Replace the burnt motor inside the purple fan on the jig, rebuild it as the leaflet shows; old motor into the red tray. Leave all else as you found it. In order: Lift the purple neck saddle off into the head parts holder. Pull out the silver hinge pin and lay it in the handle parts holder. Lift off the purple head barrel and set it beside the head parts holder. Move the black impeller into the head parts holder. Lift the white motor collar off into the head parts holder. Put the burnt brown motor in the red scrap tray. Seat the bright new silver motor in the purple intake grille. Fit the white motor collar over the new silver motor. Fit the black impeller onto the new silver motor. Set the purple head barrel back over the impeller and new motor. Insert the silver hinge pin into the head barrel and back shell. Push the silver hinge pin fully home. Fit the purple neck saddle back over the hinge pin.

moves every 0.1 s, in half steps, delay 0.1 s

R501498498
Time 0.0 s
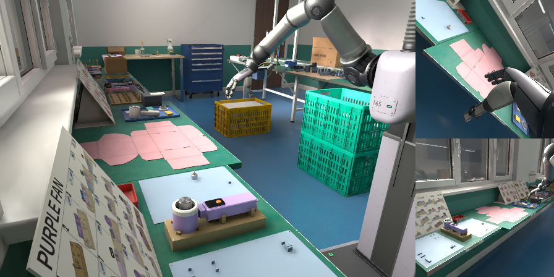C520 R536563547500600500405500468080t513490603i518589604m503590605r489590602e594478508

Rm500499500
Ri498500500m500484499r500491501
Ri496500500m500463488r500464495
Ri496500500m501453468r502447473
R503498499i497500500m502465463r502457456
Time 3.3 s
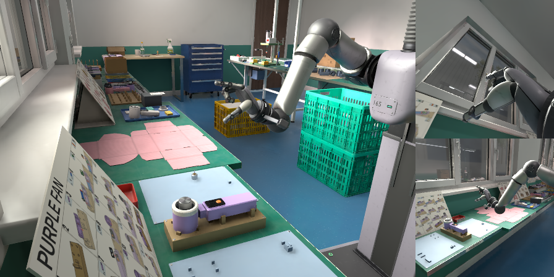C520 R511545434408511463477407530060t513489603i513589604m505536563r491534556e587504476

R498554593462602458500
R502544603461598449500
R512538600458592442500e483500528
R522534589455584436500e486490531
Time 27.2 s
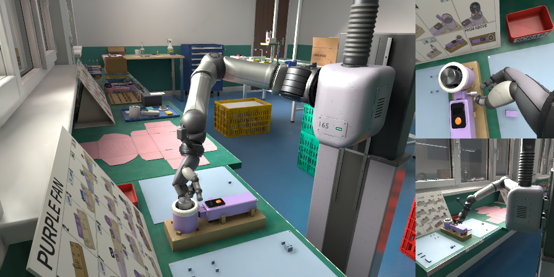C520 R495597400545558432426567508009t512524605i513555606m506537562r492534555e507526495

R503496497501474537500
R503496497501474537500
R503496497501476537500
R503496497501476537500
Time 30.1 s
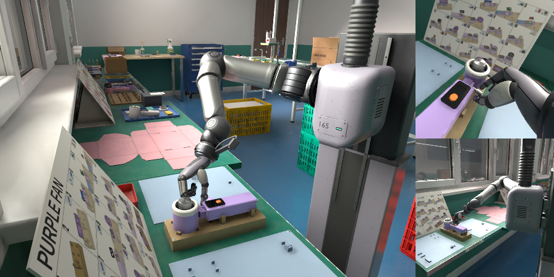C520 R496597397519587454408500461003t513528605i513550606m506537562r492534555e507525494

Rt500505500i501492499
R503498499t500502499i501495498
Rt500507498i501492497m500500499r500500498
Rt500509497i501492497m500500497
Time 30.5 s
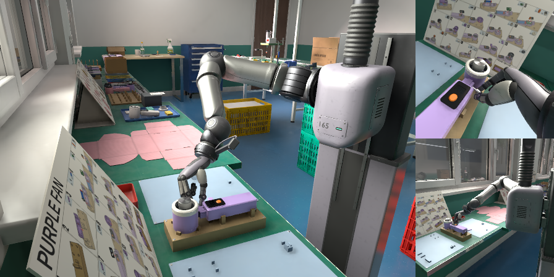C520 R496597397519587454408500461001t513529605i514547606m506537562r492534555e507525494

Ri501491497r500500497
Rt501509497m500500497
Rm500500497r500500498
hold
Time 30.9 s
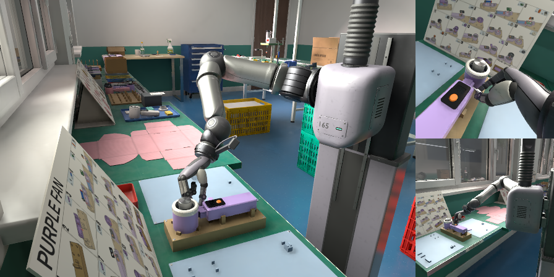C520 R496597397519587454408500461000t513530605i513548606m506537557r492534552e507525493

Rm500500497r500500498
R501498503
R496498511
R492496521m500500499r500501498
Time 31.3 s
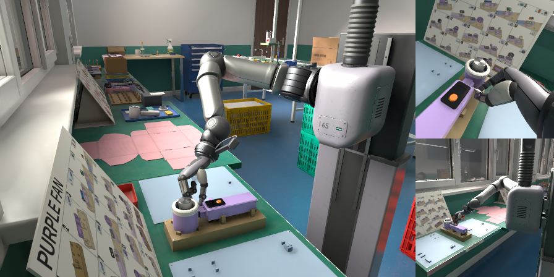C520 R496597398519587454408500461000t513530605i513548606m506537555r492534550e507525494

R490494528
R490486528
R496466522
R507444509
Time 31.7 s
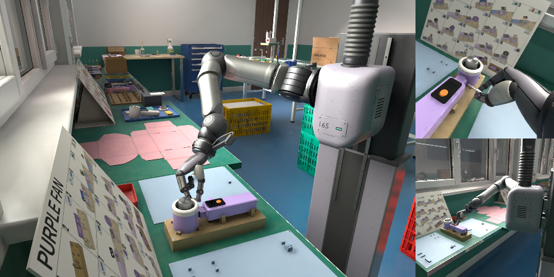C520 R494595402519587454408500461000t513530604i513548606m506537555r492535549e509525500

R539442487502500501500
R574456468504500501500
R601476452506500502500e489476436
R613488448506500502500e488480419
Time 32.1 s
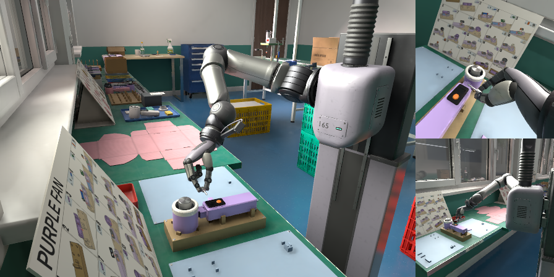C520 R504587398518587455408500461000t513530604i513548606m506537555r492535549e509519496

R618496448506500502500e489480404
R618498448506500502500e496478390
R618500446e501480381
R618500446504500501500e513484373
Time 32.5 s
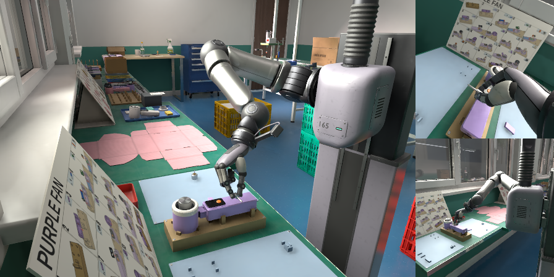C520 R524586389517589458408500462000t513530604i513548606m506537555r492535549e508516478

R618510448506500502500e519494368
R609526453506500502500
R584556463
R556582476
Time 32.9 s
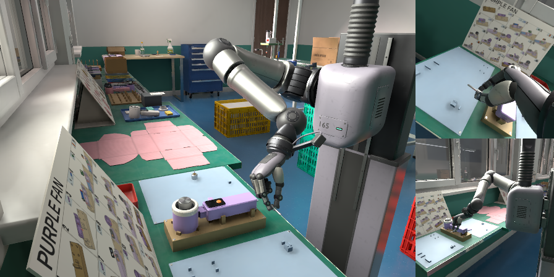C520 R542591381516591461408500462000t513530604i513548606m506537555r492535549e511516456

R528584487
R512566496
R504540500
hold
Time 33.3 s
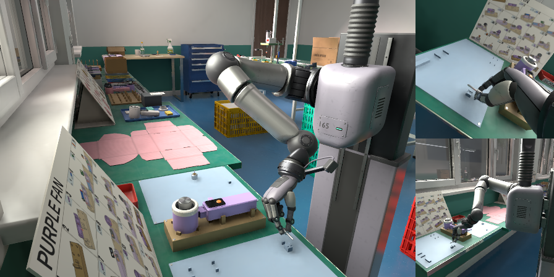C520 R546603380516591461408500462000t513530604i513548606m506537555r492535549e513524448

hold
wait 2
R500506500
R500512500
R500518500
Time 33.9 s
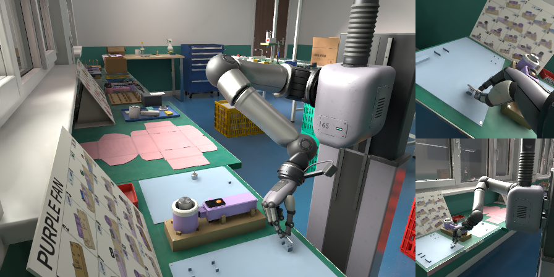C520 R545605380516591461408500462000t513530604i513548606m506537555r492535549e513525447

R501516498
hold
R500504500
hold
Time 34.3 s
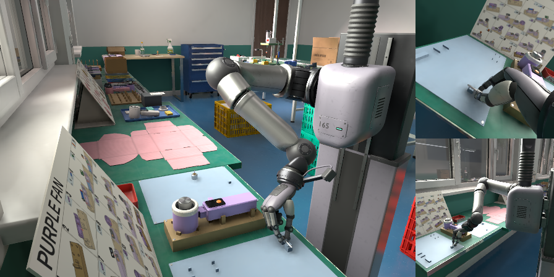C520 R545607380516591461408500462000t513530604i513548606m506537555r492535549e513527447

hold
hold
Rt501504499i501495499
R503498499t500499500i500499500
R503496499t500498500i500501500
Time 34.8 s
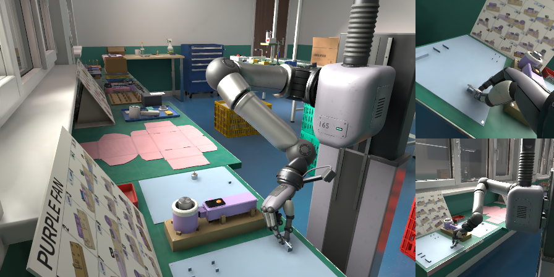C520 R545607380516590461408500462000t513530605i513548606m506537555r492535549e513527447

R503494499t500497500i500503500
R500482500t500497500i499504500
R500466500t500493500i499509499m500500502r500500502
R500434500t500486500i499515499m500500504r500499504e501460522
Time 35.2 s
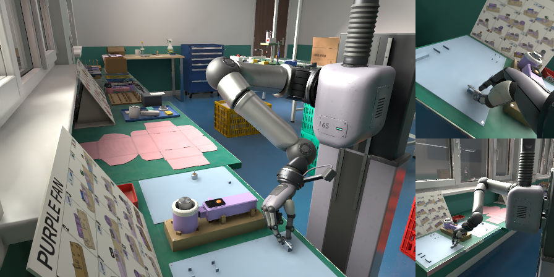C520 R545605380516590461408500462005t513526605i513551606m506537555r492535549e513525447

R497408501t500479500i500521499r500499505e499444536
R482396502502502501500t500475500i500525500m499501503r500499504e498436551
R464404504503508499500t500479500i500521500m499500504r500500503
R460432504505520493500t500485499i500514499
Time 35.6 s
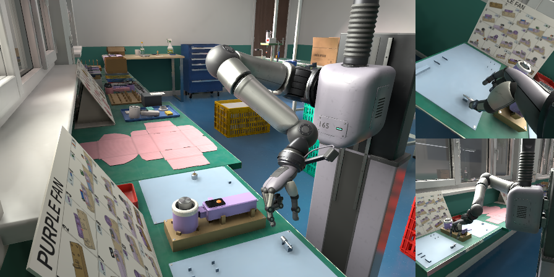C520 R543590380516591461407500463043t513502605i512577606m505537559r492534554e512515455

R463458503508530490500
R465478502510538489500
R465486502510542489500
R463490503510544489500
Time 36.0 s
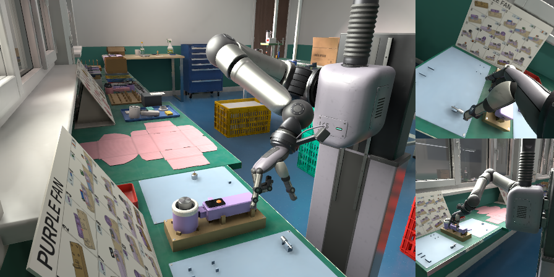C520 R536583381514592462402507480057t513491604i512586605m505537562r492534555e513511457

R457492506510542489500
R454494504510542489500
R451496505510542489500
R449498505510544489500
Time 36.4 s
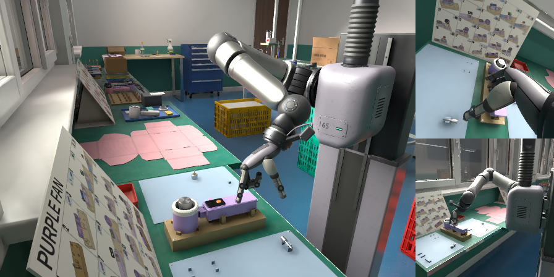C520 R529582382511593465401514506057t513491604i512586605m505537562r492534555e513511457

R449498505510544489500
R447500504509542488500
R447498504509542488500
R447500506510542489500
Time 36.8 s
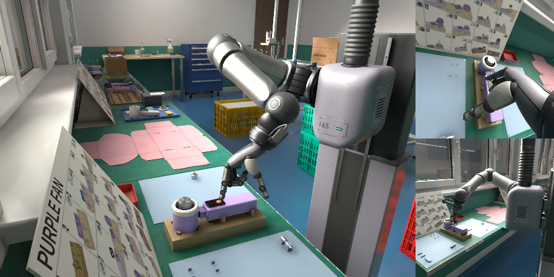C520 R519582382509594467407520532057t513491604i512586605m505537562r492534555e513512456

R447498506510542489500
R447500506510542489500
R447498504510544489500
R447498504510544489500
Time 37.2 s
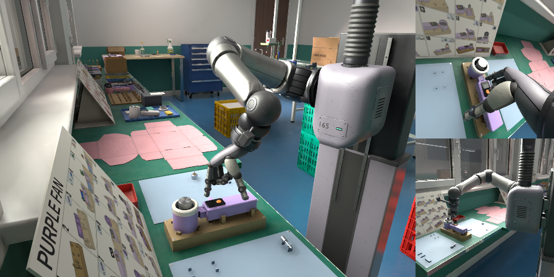C520 R510582384508595471420524555057t513491604i512586605m505537562r492534555e513514454

R449498505510542489500
R449498505510542489500
R447498506509542488500
R447500504509542488500
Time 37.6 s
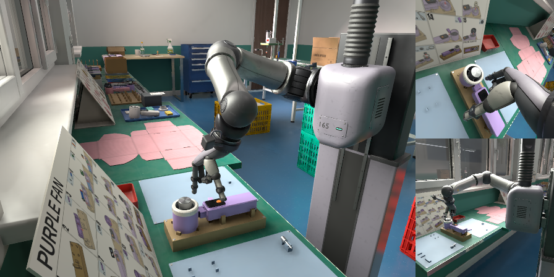C520 R500582384508596475439525575057t513491604i512586605m505537562r492534555e513517450

R449498505509540488500
R460498504507534492500
R471498502507524494500
R486498503503514497500
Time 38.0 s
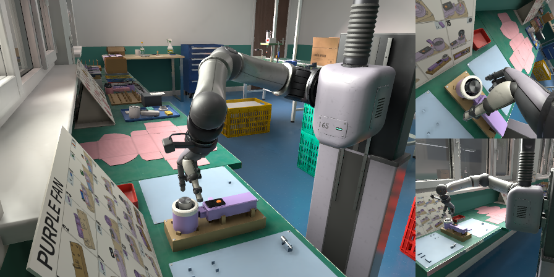C520 R492582385509597478459524588057t513491604i512586605m505537562r492534555e515521446

R496498500
hold
hold
hold
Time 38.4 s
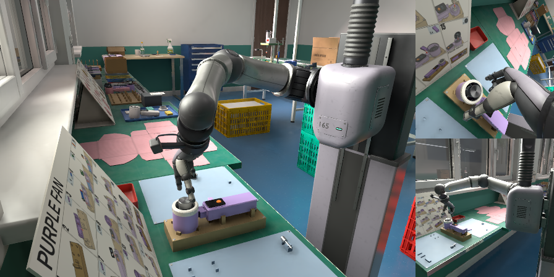C520 R490582385509597478463524590057t513491604i513586605m505537562r492534555e515521445

Ri501501500m500500501
Ri502502500m500500510
R502498501t500499500i505503500m499512530
Ri506503499m500531539
Rt500499500i505502500m501549531
Rt500499500m501537514
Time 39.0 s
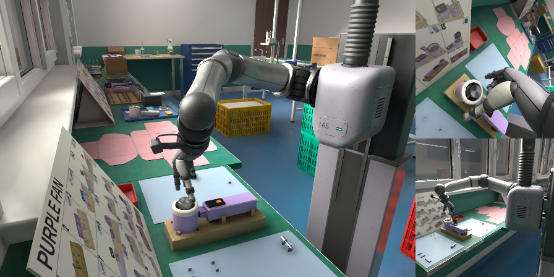C520 R490582386509597478463524590069t513490604i518588604m504555599r492534555e515521445

Rm501523502
Rm500510499
hold
R502508501t500507501i500493501m500496499
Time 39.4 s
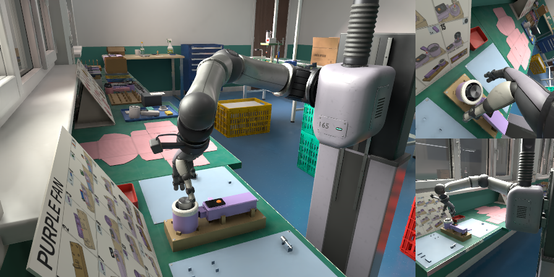C520 R490582386509597478463524590080t513490603i520589604m505588606r492534555e515521445

R502528501m500495500
R502546501m500495500
R503558499t500505501
R503554499t500501500
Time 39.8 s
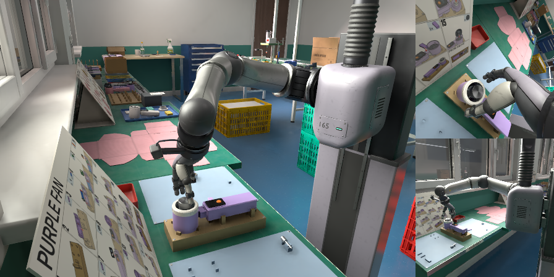C520 R490587386509597478463524590073t513497604i520582605m505583605r492534555e514524444

R503546499t500499500
R502530501
R502516501
hold
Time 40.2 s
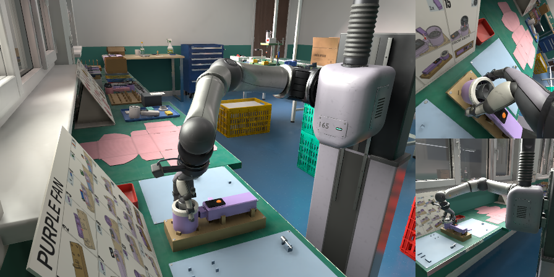C520 R490595386509597478463523590073t513496604i520582605m505583605r492534555e514528444

hold
hold
Rt500505500i500495500m500495500
hold
Rt500505500i500495500m500495500
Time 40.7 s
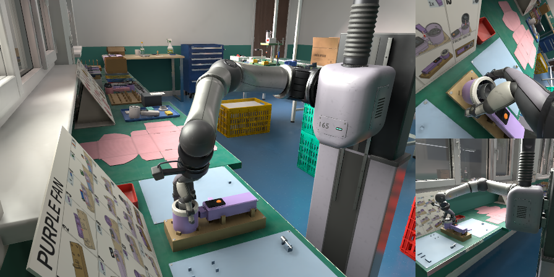C520 R490595386509597478463524590068t513499605i520579605m505580605r492534555e514528444

Rt500505500i500495500m500495500
Rt500505500i500495500m500495500
Rt500505500i500495500m500495500
Rt500499500i501500500m500495500
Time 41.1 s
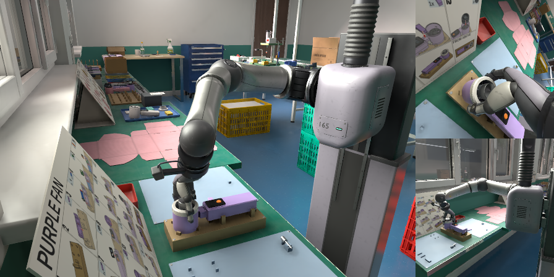C520 R490595386509597478463523590057t513504604i520574605m505574605r492534555e514528444

Rt500504500i500498500m500498500
Rt500511500i500495500m500496499r500500498
Rt501519499i499492500m500493499
Rt501518499i499491500m500492499r500500497
Rt501518499i499489500m500490499
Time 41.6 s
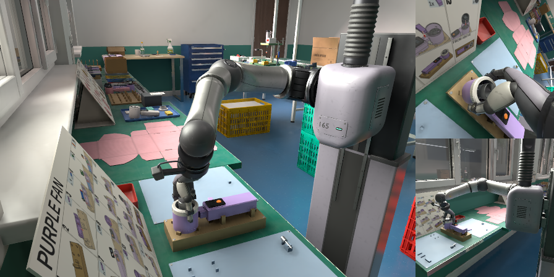C520 R490595386509597478463523590054t513507604i520573605m505573605r492534553e514528444

Rr500500498
Rr500500498
Rr500500498
hold
R503500499t501521497i499487499m500488498r500500498
R505500493t502532493i499482498m500483496
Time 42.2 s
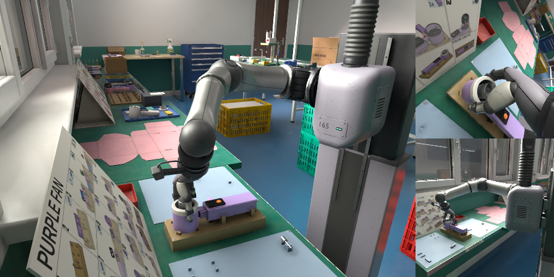C520 R490595386509597479463523590053t513507605i520573605m505573605r492534550e514528444

R507500488t502534492i498481497m500482496r500501498
R508500484t502534492i498480497m500481496
R510500480i498479497
R511500476
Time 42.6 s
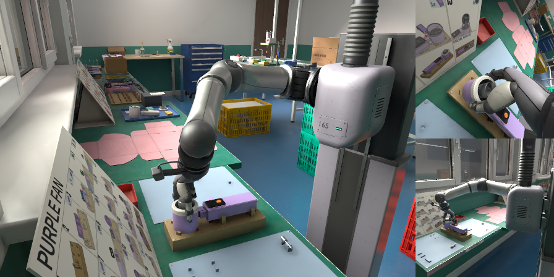C520 R491595385509597479463522590051t514510604i520574605m505574605r492535549e515528442

R514500473t501531492i498477497m500478495r499501498
R516500470
R516498470t501531492i498478498m500479496
R514496469
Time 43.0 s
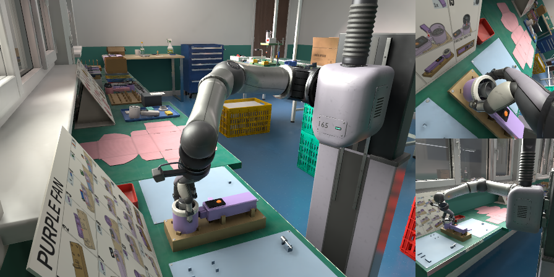C520 R491595384508598481463521591052t514512604i521576605m505576605r491537548e517529440

R512492473
R511492476
hold
hold
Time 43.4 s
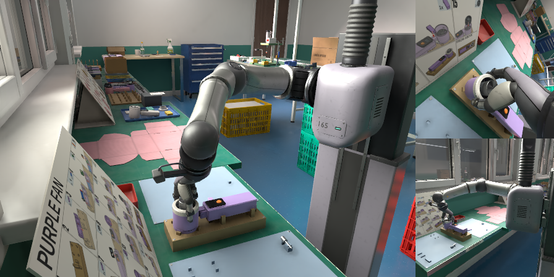C520 R491594383508598481463521591051t513517604i521580604m505581605r491536547e517528439

hold
R509500488
R505498498t502523493i498474499
R500496504
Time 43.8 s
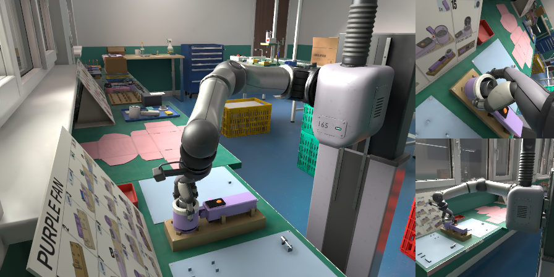C520 R491593383508598481463521591051t513516604i521580604m505581605r491536547e517528439

R498496510496498499500t502522494i498475499m500475497
R499492508502500501500
R500488504507500505500i497480499m500480497
R502474501
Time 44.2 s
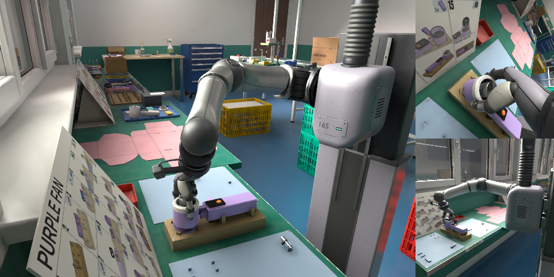C520 R491593384508598482463520591051t513511604i521575605m505576606r491536547e516527441

R502462501t502526494i498484499m500484497
R501452503502500501500
R502450501t502527494
R502462501
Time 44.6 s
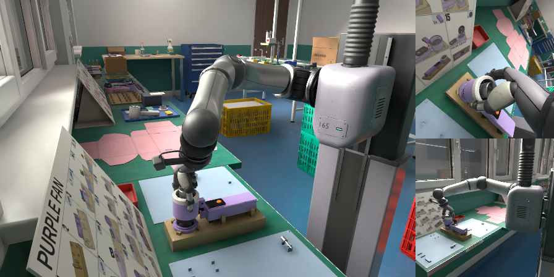C520 R491586385507598483462518591051t513511604i521575605m505576606r491536547e517524441

hold
hold
hold
hold
R489496519
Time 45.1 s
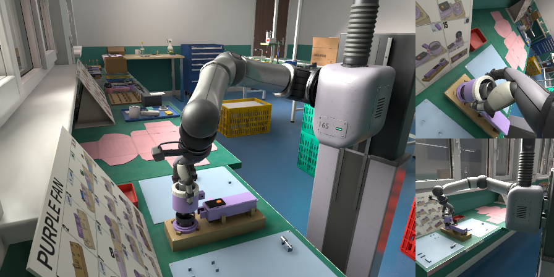C520 R491584385507598484462518591051t513511604i521575605m505576606r491536547e517523441

R473496543
R454496573
R439496595
R431502605e463498595
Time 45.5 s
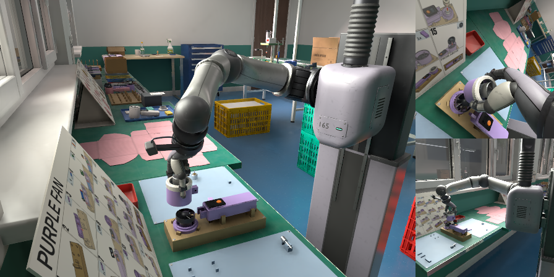C520 R484583395507598483462518591051t513511604i521575605m505576606r491536547e512521451

R433514605
R449550579
R468582552
R487590523
